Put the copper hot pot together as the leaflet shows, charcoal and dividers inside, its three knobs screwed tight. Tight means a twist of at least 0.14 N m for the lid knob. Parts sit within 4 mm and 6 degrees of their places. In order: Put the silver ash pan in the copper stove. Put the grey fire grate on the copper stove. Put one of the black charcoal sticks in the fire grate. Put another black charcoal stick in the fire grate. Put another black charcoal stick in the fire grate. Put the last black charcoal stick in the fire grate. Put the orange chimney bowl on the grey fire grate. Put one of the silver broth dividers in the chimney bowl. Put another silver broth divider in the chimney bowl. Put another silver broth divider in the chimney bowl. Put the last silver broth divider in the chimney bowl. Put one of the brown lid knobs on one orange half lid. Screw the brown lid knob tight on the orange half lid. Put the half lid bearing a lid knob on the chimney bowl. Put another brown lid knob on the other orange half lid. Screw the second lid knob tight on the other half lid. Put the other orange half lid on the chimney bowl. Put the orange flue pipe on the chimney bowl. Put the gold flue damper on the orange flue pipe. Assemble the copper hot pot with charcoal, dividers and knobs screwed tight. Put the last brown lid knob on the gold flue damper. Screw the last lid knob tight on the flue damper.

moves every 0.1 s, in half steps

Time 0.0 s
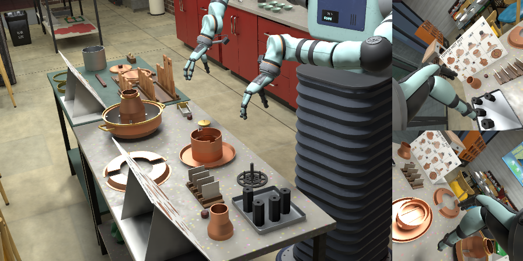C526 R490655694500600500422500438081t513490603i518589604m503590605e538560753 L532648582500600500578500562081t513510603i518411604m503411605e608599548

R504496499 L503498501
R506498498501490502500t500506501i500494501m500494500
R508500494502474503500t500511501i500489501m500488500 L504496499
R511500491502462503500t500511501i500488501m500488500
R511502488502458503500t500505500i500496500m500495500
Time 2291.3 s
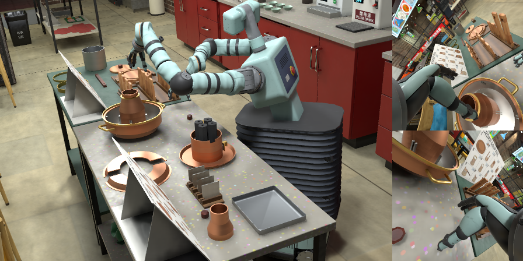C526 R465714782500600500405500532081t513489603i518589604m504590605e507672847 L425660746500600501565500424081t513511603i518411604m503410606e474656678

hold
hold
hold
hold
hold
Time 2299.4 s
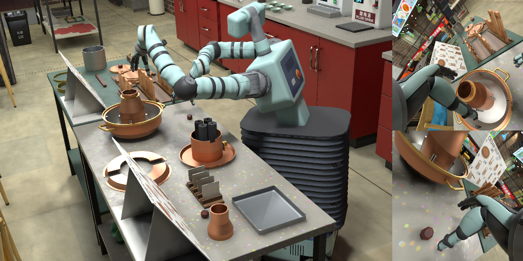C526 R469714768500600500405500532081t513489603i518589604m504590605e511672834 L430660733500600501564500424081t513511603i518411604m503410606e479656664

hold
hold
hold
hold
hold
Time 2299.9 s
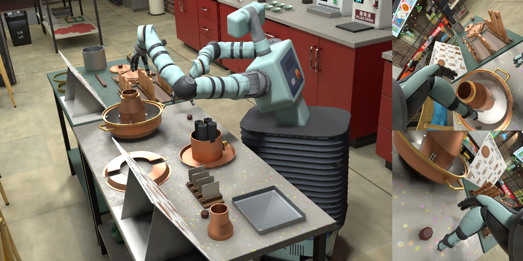C526 R469715769500600500405500532081t513489603i518589604m504590605e511672834 L429661733501600501564500424081t513511603i518411604m503410606e479656665

B501499500
B506493500
B514482500
B521474501
B521473501
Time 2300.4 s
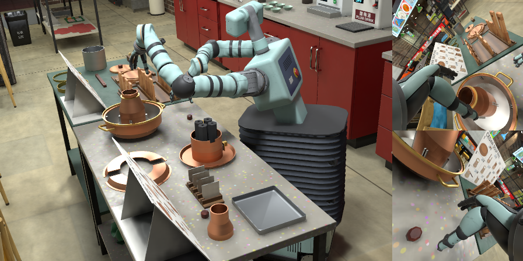C526 R467714775500600500405500532081t513489603i518589604m504590605e509673843 L428661739500600501565501424081t513511603i518411604m503410606e476656674

B515481500
hold
hold
hold
hold
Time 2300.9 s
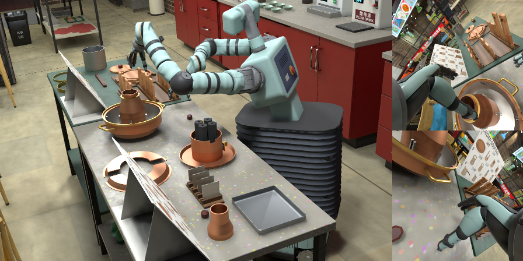C526 R465714782500600500405500532081t513489603i518589604m504590605e507672848 L426660746500600501565501424081t513511603i518411604m503410606e475656678

hold
hold
hold
hold
hold
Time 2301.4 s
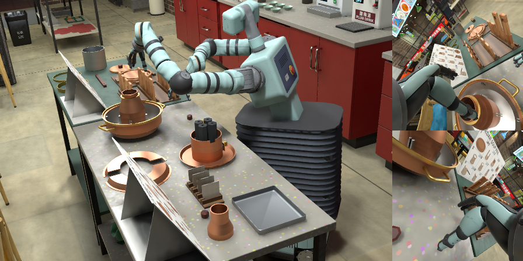C526 R465715783500600500405500532081t513489603i518589604m504590605e507672848 L425661748501600501565500424081t513511603i518411604m503410606e475656679

hold
hold
hold
hold
hold
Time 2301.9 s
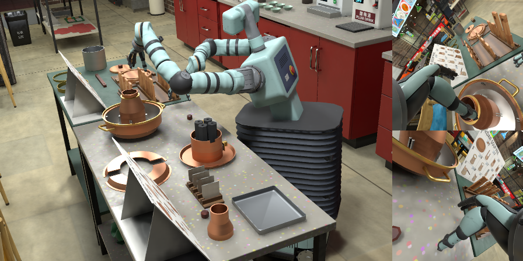C526 R465715783500600500405500532081t513489603i518589604m504590605e507672848 L425661748501600501565500424081t513511603i518411604m503410606e475656679

hold
hold
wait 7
B498502500
B491510500
B482521500
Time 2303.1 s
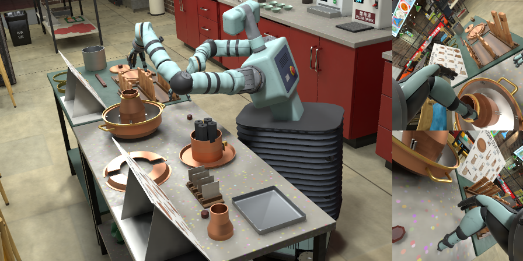C526 R465715782500600499405501532081t513489603i518589604m504590605e508672846 L426661747501600500565499424081t513511603i518411604m503410606e476656676

B476527500
B477525501
B486515501
hold
hold
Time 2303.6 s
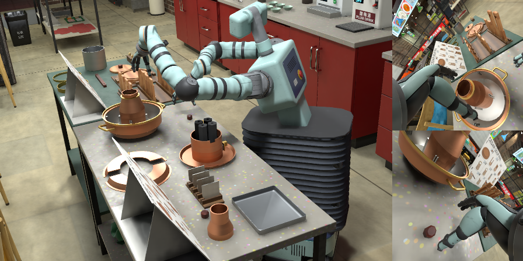C526 R470715768500600500405500532081t513489603i518589604m504590605e512673833 L430661732501600501565500424081t513511603i518411604m503410606e480656664

hold
hold
hold
hold
hold
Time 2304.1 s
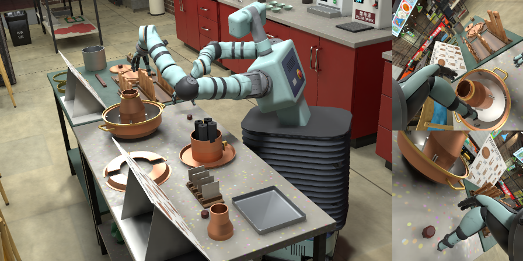C526 R470715768500600500405500532081t513489603i518589604m504590605e512672833 L431661732500600501565500424081t513511603i518411604m503410606e480656664

hold
hold
hold
hold
hold
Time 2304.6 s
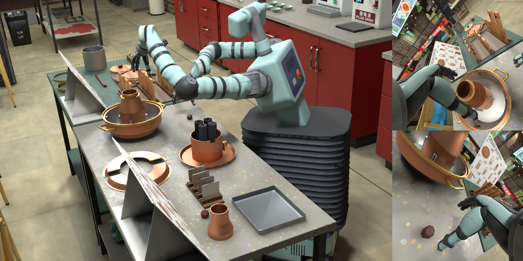C526 R470715768500600500405500532081t513489603i518589604m504590605e512672833 L430661733500600501565500424081t513511603i518411604m503410606e480656664

hold
hold
B502497500
B510489500
B520479500
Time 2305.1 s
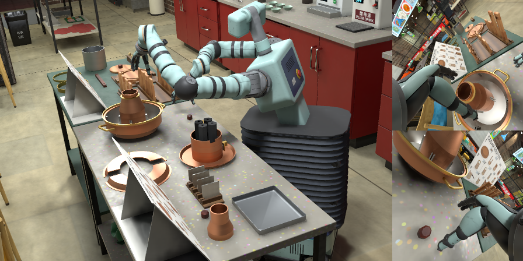C526 R469714771500600501405500532081t513489603i518589604m504590605e511673836 L429660735500600501565501424081t513511603i518411604m503410606e479656667

B524474501
B522476501
B513485500
hold
hold
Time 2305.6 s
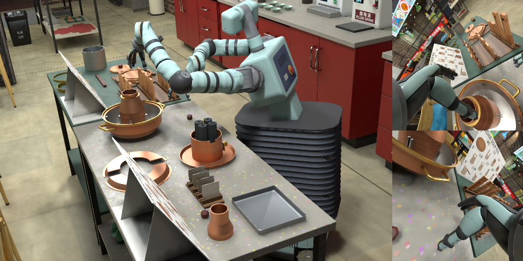C526 R464715784500600499405500532081t513489603i518589604m504590605e506672848 L425661749501600500565499424081t513511603i518411604m503410606e475656678

hold
hold
hold
hold
hold
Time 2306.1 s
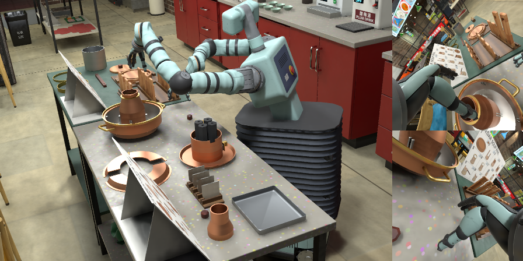C526 R464715783500600500405500532081t513489603i518589604m504590605e507673848 L425661748501600500565500424081t513511603i518411604m503410606e475656679

hold
hold
hold
hold
hold
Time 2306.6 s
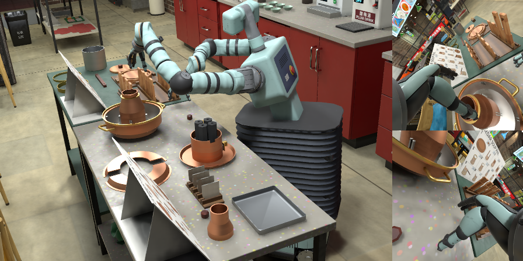C526 R464715783500600500405500532081t513489603i518589604m504590605e507673848 L425661747501600500565500424081t513511603i518411604m503410606e475656679

hold
hold
hold
hold
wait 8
B498503500
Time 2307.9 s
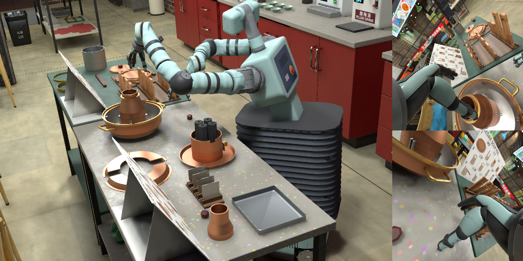C526 R464715783500600500405500532081t513489603i518589604m504590605e507672848 L425661747501600500565500424081t513511603i518411604m503410606e475656679

B490511500
B482521500
B478527500
B480524500
B488513500
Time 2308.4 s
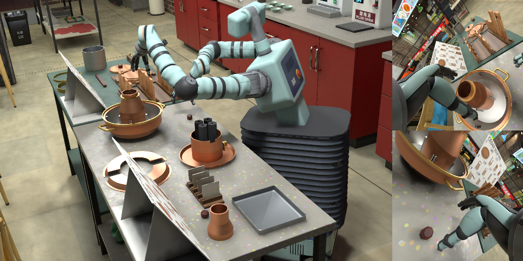C526 R469714767500600501405500532081t513489603i518589604m504590605e511672835 L430660731500600502565501424081t513511603i518411604m503410606e479656665

hold
hold
hold
hold
hold
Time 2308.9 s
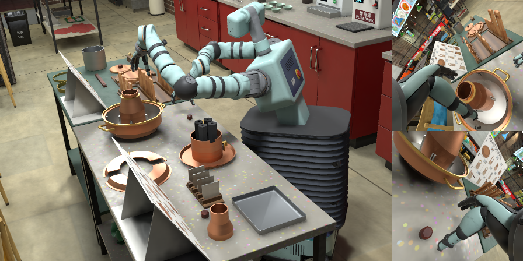C526 R469715769500600500405500532081t513489603i518589604m504590605e511672834 L430661733501600501565500424081t513511603i518411604m503410606e480656665

hold
hold
hold
hold
hold
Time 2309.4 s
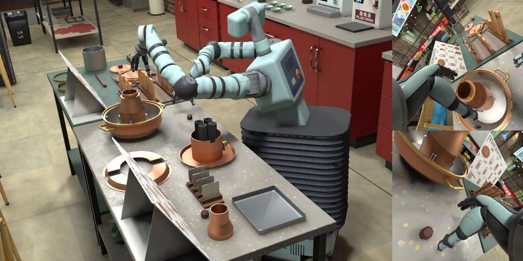C526 R469715769500600500405500532081t513489603i518589604m504590605e511673834 L430661733501600500565500424081t513511603i518411604m503410606e480656665

B501499500
B508491500
B518480499
B524474498
B522476498
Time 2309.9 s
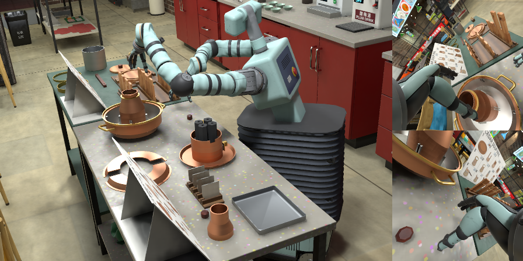C526 R465715781500600499405500532081t513489603i518589604m504590605e508673844 L425661746501600500564500424081t513511603i518411604m503410606e475656675

B514485499
hold
hold
hold
hold
